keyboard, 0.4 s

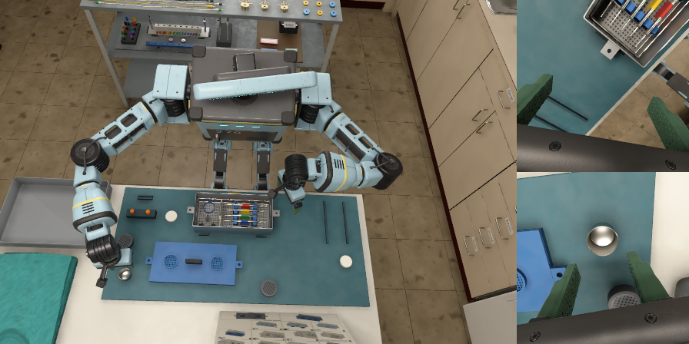R -403 1271 311, 0 100 0, -99 0 -11, 55. L 166 1149 531, 0 100 0, -40 0 92, 110. Base. Camera 1358, 5 88 48, 100 -5 0

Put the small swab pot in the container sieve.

R> f6 s13 e6 L> d50 r17 w8 e12
